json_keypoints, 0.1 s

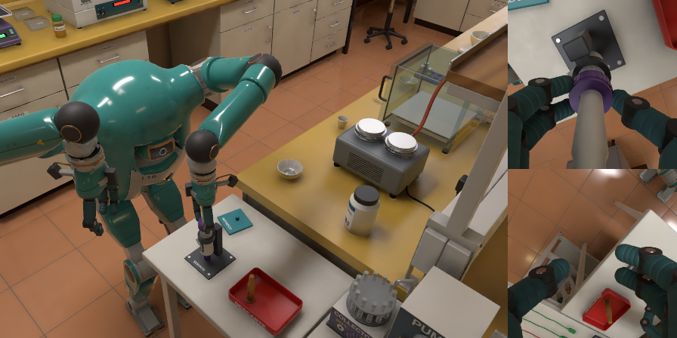R 441 -314 301, 0 0 -100, -68 73 0, 39, tips 0 -29 145, 12 28 146, -12 28 146. L 472 -83 156, -1 0 -100, 90 -43 -1, 28, tips 0 23 145, 12 -23 146, -12 -21 146. Base. Camera 1100 -540 968, -55 54 -64, 68 73 3
{"right": {"points": [440.8, -314.6, 420.8, 461.0, -335.8, 300.7, 420.6, -292.3, 300.9], "thumb": [0.0, -28.9, 145.4], "index": [11.5, 27.7, 146.3], "middle": [-11.5, 27.6, 146.4]}, "left": {"points": [472.6, -82.6, 276.1, 493.6, -93.4, 155.9, 449.8, -72.8, 156.2], "thumb": [0.0, 23.2, 144.7], "index": [11.5, -23.2, 146.3], "middle": [-11.5, -21.4, 146.2]}, "base": [0.0, 0.0, 0.000]}

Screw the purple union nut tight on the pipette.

{"right": {"points": [440.8, -313.9, 420.9, 461.0, -335.1, 300.8, 420.6, -291.7, 301.0], "thumb": [0.0, -29.0, 145.3], "index": [11.5, 28.1, 146.3], "middle": [-11.5, 27.2, 146.4]}, "left": {"points": [471.9, -81.0, 275.1, 480.9, -94.3, 155.0, 460.9, -67.6, 155.2], "thumb": [0.0, 1.0, 135.8], "index": [11.5, -2.7, 139.6], "middle": [-11.5, -4.1, 140.2]}, "base": [-0.1, 0.1, 0.000]}
